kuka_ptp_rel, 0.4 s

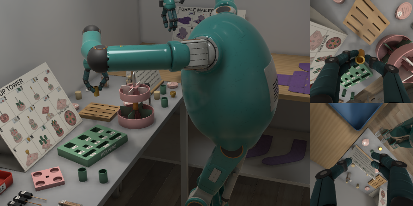R joints 97 100 -60 122 116 -100 -87, 338 -330 307, -1 0 -100, -72 69 1, 46, tips 0 -32 145, 12 31 147, -12 31 147. L joints 92 57 -69 98 -88 92 -83, 487 163 166, 0 2 -100, -81 -59 -1, 12, tips 0 15 145, 12 -14 146, -12 -14 146. Torso joints 468. Base. Camera -414 1702 914, 35 -84 -42, -93 -37 -4

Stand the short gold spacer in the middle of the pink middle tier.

R: PTP_REL {A1 0.25, A2 0.14, A3 0.20, A4 0.04, A5 0.15, A6 -0.16, A7 0.06}
R: GRIP(46.0)
L: PTP_REL {A1 6.72, A2 3.04, A3 4.81, A4 11.92, A5 10.05, A6 3.35, A7 20.07}
L: GRIP(0.0)
SET_torso({t1 -1.0})
